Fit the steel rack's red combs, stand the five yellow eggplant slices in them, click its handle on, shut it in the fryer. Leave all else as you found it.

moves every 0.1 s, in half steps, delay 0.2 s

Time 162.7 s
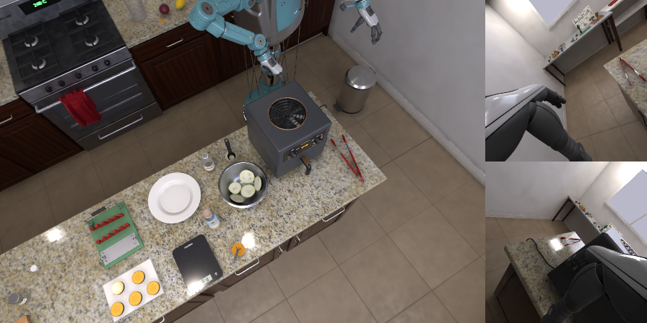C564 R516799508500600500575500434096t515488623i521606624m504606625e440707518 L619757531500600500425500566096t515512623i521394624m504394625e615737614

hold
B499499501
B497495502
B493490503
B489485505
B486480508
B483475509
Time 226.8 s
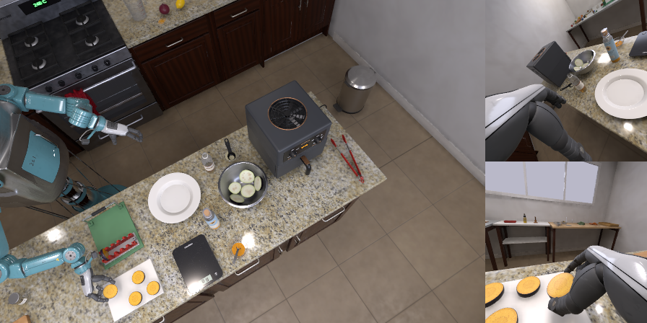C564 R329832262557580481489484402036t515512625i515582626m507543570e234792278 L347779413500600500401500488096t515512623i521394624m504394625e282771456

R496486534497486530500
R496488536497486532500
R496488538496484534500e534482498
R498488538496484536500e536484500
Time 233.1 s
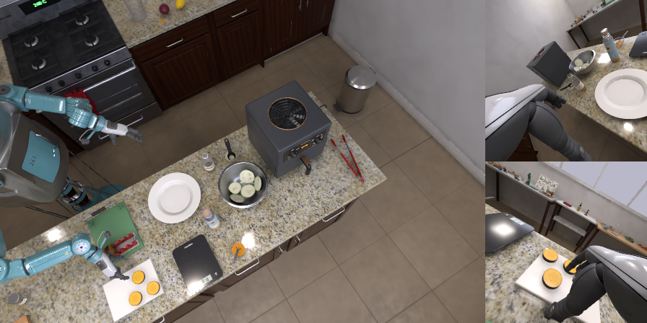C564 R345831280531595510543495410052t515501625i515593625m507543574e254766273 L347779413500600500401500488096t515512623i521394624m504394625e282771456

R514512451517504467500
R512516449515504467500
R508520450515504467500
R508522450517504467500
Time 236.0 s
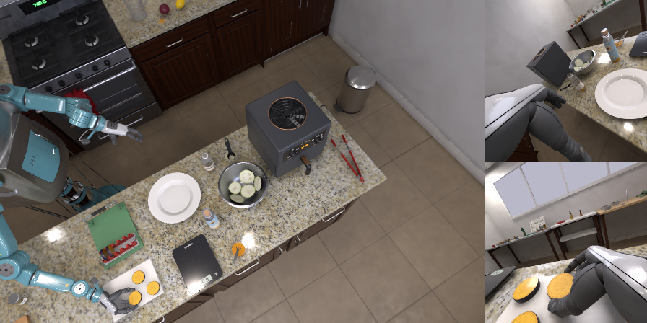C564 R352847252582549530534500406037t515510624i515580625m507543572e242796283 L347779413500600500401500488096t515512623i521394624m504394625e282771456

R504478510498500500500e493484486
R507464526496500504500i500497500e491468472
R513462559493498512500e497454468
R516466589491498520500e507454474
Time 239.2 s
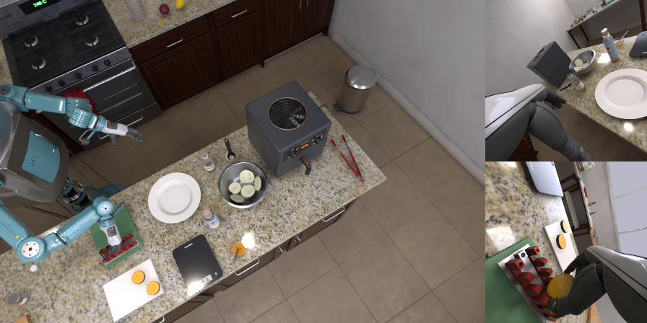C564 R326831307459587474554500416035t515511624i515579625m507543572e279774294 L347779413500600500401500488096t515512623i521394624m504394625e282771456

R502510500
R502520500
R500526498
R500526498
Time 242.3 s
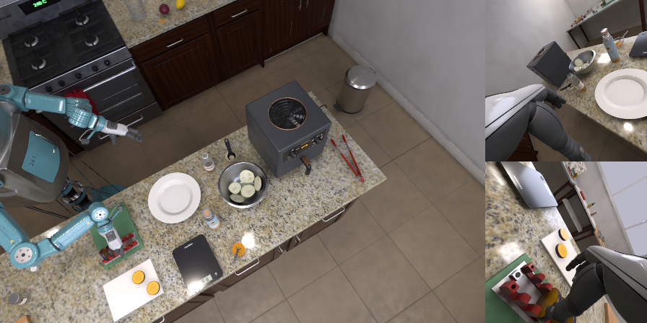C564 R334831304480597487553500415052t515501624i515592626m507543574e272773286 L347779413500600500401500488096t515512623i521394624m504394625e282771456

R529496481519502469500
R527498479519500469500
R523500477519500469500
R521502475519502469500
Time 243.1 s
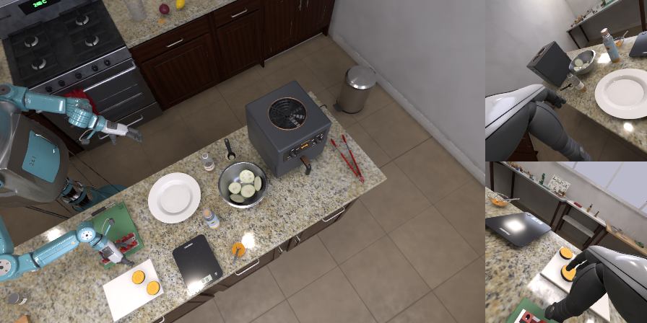C564 R347830296525596514551499414052t515501624i515592626m507543574e258769275 L347779413500600500401500488096t515512623i521394624m504394625e282771456

R508514466519500469500
R508516464519502469500
R506518462519502469500
R502520460519500469500
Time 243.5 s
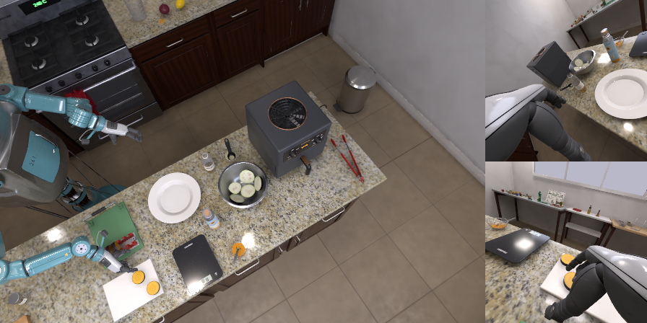C564 R350832289546585526551499414052t515501624i515592626m507543574e251768272 L347779413500600500401500488096t515512623i521394624m504394625e282771456

R502520460519500467500
R502522462519500469500
R503520470517500475500e480540505
R505516480515500477500e472562511
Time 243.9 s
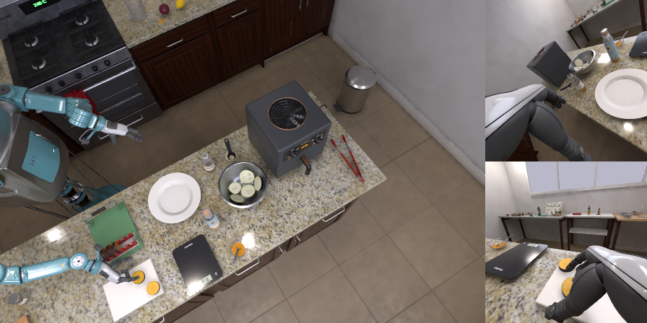C564 R352836280564568536551499414052t515501624i515592626m507543574e247770271 L347779413500600500401500488096t515512623i521394624m504394625e282771456

R503518478513502479500e463580520
R499528472509502484500e465590532
R497534474507502486500
R497524486
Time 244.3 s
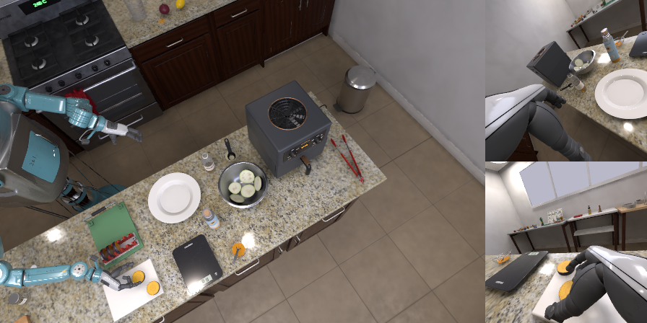C564 R353840276573553543551500414052t515501624i515592626m507543574e240785275 L347779413500600500401500488096t515512623i521394624m504394625e282771456

R500510496
hold
hold
hold
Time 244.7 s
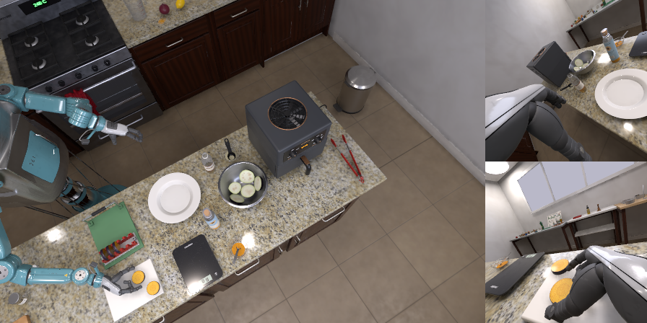C564 R352844273576548544550500414052t515501624i515592626m507543574e238792279 L347779413500600500401500488096t515512623i521394624m504394625e282771456

hold
hold
R502498500
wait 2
R498502500
R496516502t500506500i500495500
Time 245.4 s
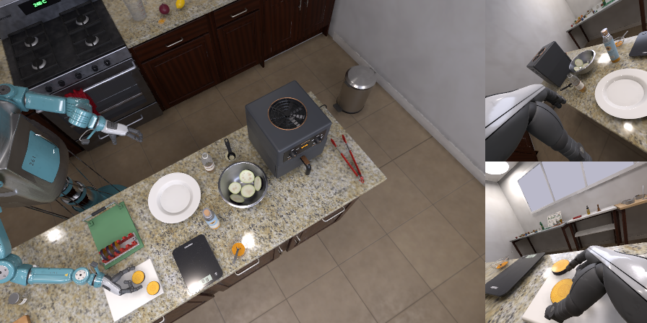C564 R353843273576548544550500413052t515501624i515592626m507543574e239792279 L347779413500600500401500488096t515512623i521394624m504394625e282771456

R496528502500502502500t500512500i500489500
R496522500i500489500
R498508500t500502500i500499500m500500499
Rt501500500i500499500m499500500
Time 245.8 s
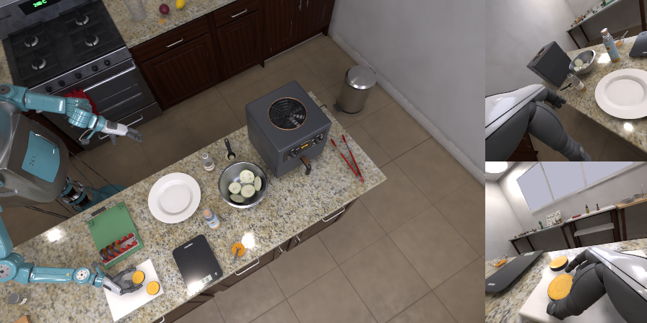C564 R352847273576549543549500413038t515511624i515583626m507543574e238795281 L347779413500600500401500488096t515512623i521394624m504394625e282771456

Rt500501500i500497500m500500499
Rm500500498
Rm500500497
Rt500503500
R502498502e498508504
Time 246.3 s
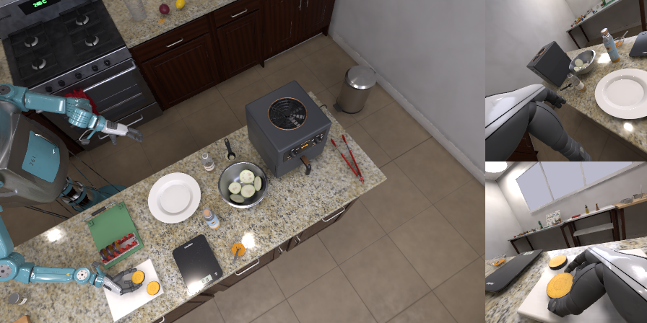C564 R352847273576549543549500413037t515511624i515581626m506543572e238795281 L347779413500600500401500488096t515512623i521394624m504394625e282771456

R504484510i500497500m500500499
R507472524498500504500
R514474555492500510500e519466481
R522486585489500517500e530484497
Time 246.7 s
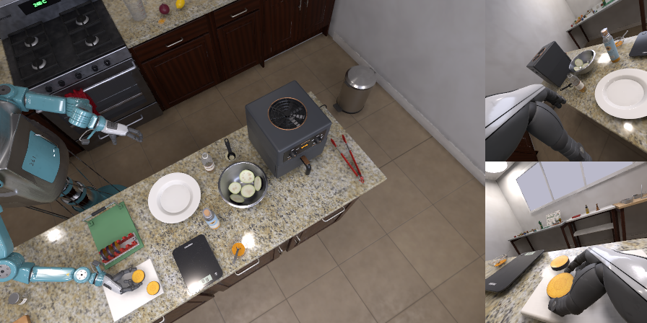C564 R353844276575550543549500413036t515511624i515581626m506543571e239793279 L347779413500600500401500488096t515512623i521394624m504394625e282771456

R524492599487498523500e540492506
R522488597487498525500e546492510
R514482587485498525500e547490512
R505476578483498527500
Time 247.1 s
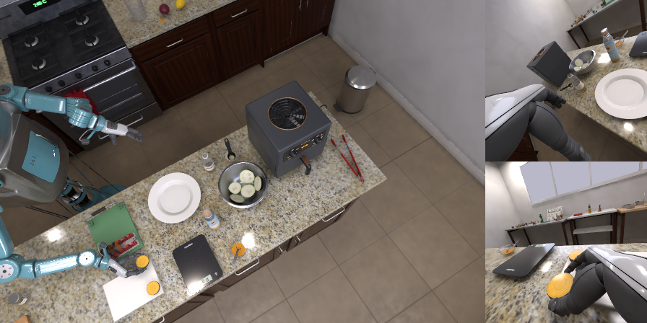C564 R357842295567564538550500413036t515512624i515581626m506543571e246790280 L347779413500600500401500488096t515512623i521394624m504394625e282771456

R499466568483500527500
R495462560483500529500
R490462550481498531500
R484464541481498533500
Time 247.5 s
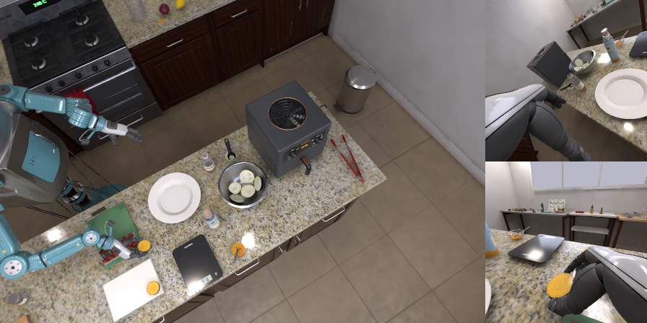C564 R357836309552580529550499413035t515512624i515580626m506543571e255789283 L347779413500600500401500488096t515512623i521394624m504394625e282771456

R479470529480498535500
R479476519480500535500
R481482513481500531500t501503500i501497500
R480490507483500527500e531488517
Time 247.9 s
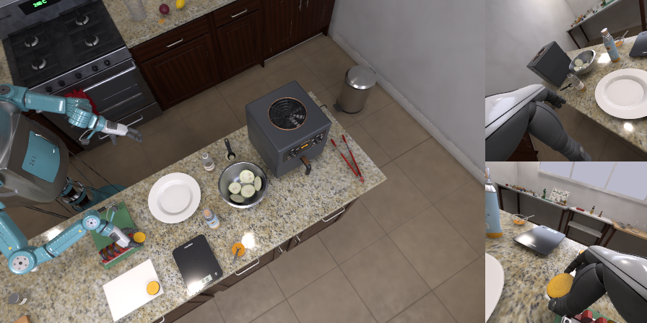C564 R352830316530594517551499414035t515512624i515580626m506543571e264787288 L347779413500600500401500488096t515512623i521394624m504394625e282771456

R480494501485500527500e529482511
R482494499485500527500e529484515
R480496497483498529500
R478498495481498529500
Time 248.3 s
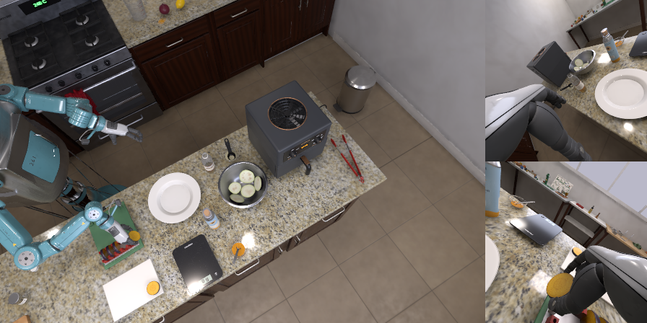C564 R347829316511599506552499414035t516512625i515580626m506543571e270785291 L347779413500600500401500488096t515512623i521394624m504394625e282771456

R476502493481500531500
R476502491481500531500
R476502491481498531500
R476502491481498531500
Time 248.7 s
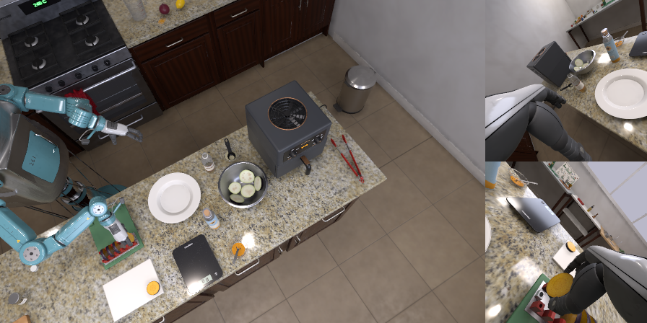C564 R341829314489599492552499415035t516512625i515580626m506543571e275784295 L347779413500600500401500488096t515512623i521394624m504394625e282771456

R476502493481500531500e527476517
R476504493481500531500e533452511
R480512491483500525500e526460509
R486518493489500519500e517482511
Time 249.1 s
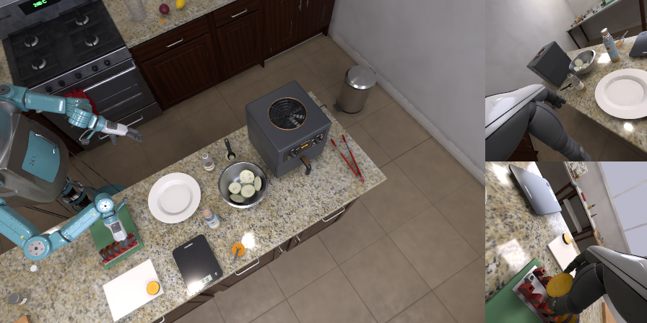C564 R335829312467592479553500415034t516512625i515580626m506543571e281779298 L347779413500600500401500488096t515512623i521394624m504394625e282771456

R494514496
hold
R500500500500500500500
Rt500503500
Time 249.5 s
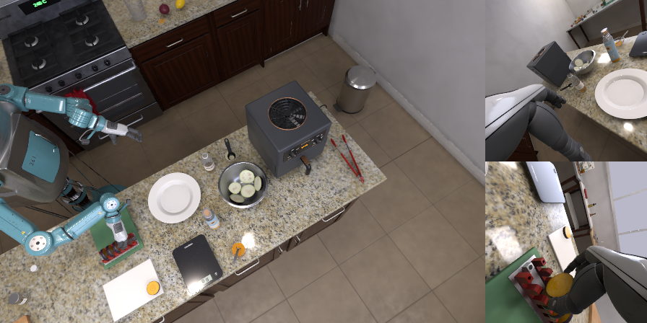C564 R333832311459587474553500415034t516512625i515580626m506543571e283776300 L347779413500600500401500488096t515512623i521394624m504394625e282771456

R500502500
R498510500498500502500t500502500
R498518500
R500524500m500500501
R500526500i500499500
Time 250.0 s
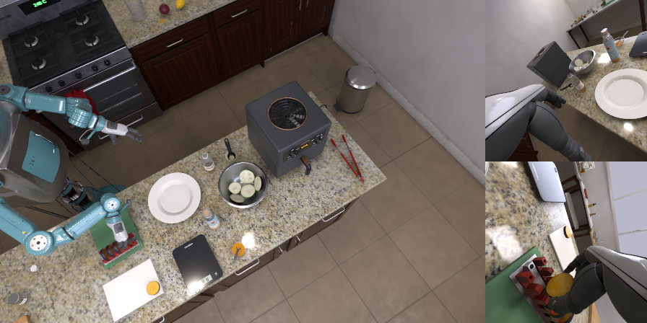C564 R332833311458587473553500415034t516513625i516580626m506543571e283777301 L347779413500600500401500488096t515512623i521394624m504394625e282771456

R500528500
R500526500
R500516500
Rt500501500
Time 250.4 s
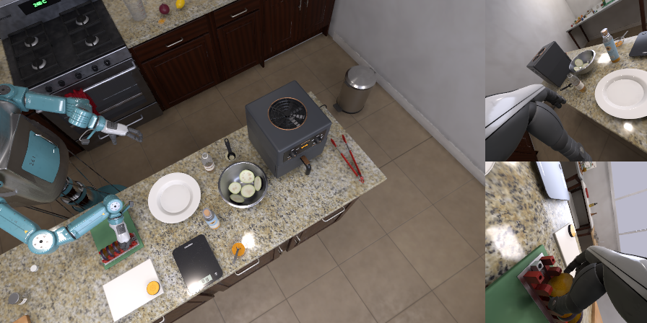C564 R332839311458587473553500415034t516513625i515580626m506543571e283780302 L347779413500600500401500488096t515512623i521394624m504394625e282771456

hold
Rm500500501
hold
Ri500499500m500501500
